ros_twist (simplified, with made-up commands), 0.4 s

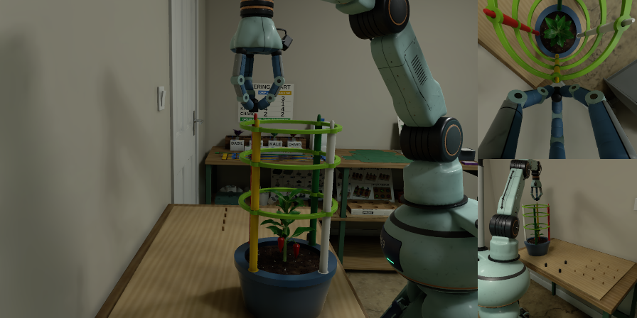R 448 321 1220, 0 1 -100, -31 95 1, 12, tips 0 -14 146, 11 6 145, -12 6 145. Base. Camera 458 1079 1257, 2 -98 -19, -100 -3 2

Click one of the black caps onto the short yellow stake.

twist: {linear: {x: -0.018, y: -0.021, z: -0.022}, angular: {x: -0.02, y: 0.00, z: 0.00}}
gripper: {position: 0.000}
thumb: {thumb_x: 0.000, thumb_y: 0.010, thumb_z: -0.005}
index: {index_x: -0.008, index_y: -0.006, index_z: -0.005}
middle: {middle_x: 0.007, middle_y: -0.006, middle_z: -0.006}
cmd_vel: {linear: {x: 0.000, y: 0.000}, angular: {z: 0.000}}
